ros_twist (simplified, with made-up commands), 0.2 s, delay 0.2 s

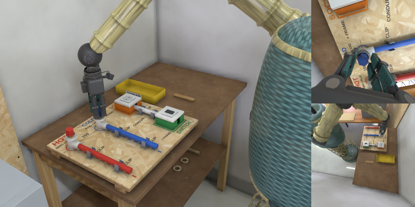R 777 80 121, 0 0 -100, -84 55 0, 37. Base. Camera 11 809 739, 48 -72 -50, -84 -54 -3

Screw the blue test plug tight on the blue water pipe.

twist: {linear: {x: -0.001, y: -0.002, z: 0.000}, angular: {x: 0.00, y: 0.00, z: 1.56}}
gripper: {position: 0.037}
cmd_vel: {linear: {x: 0.000, y: 0.000}, angular: {z: 0.00}}
